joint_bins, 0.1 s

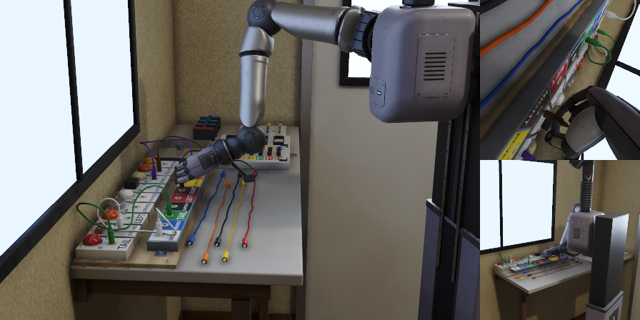R joints 106 42 12 112 -20 64 -100, 503 -281 52, 60 -63 -49, 70 71 -4, 2, tips 15 28 90, 16 47 92, 5 38 53, -8 36 47. Torso joints 829. Base. Camera 586 1248 543, -14 -95 -28, -99 15 0

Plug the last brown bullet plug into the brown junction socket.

132 131 127 128 127 117 133 0 128 128 128 128 128 128 128 128 128 128 128 128 128 128 128 128
